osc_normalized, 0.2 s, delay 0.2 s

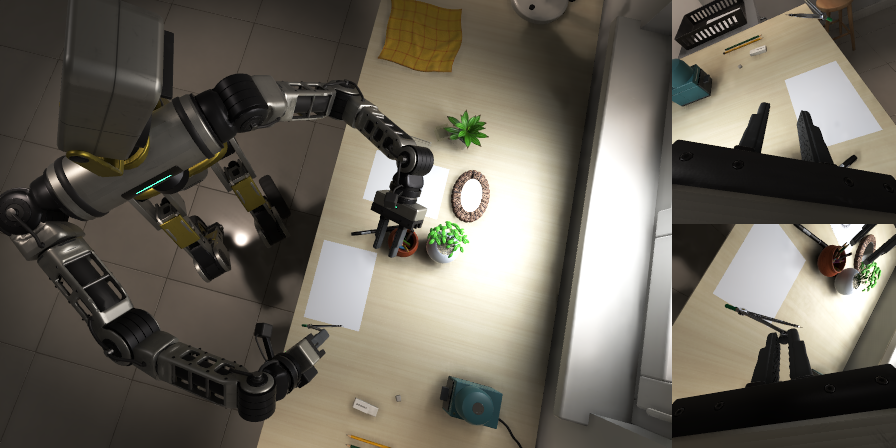R 528 123 943, -9 58 -81, -10 80 59, 12. L 433 350 905, 58 -63 -52, -81 -37 -45, 34. Camera 481 195 1803, -17 9 -98, 50 86 0

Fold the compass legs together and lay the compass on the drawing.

[0.000, 0.000, 0.000, 0.000, 0.000, 0.000, 0.99, 0.015, -0.115, 0.012, 0.112, -0.106, -0.172, 0.39]
